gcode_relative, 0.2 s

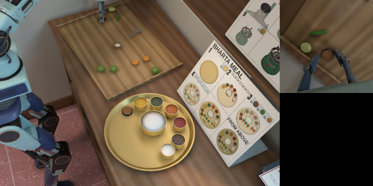R 572 379 34, -1 2 -100, -43 -91 -1, 64. Base. Camera 181 -1020 1151, 25 56 -79, 91 -41 -1

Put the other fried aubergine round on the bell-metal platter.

G91 G1 X0.4 Y0.4 Z-4.1
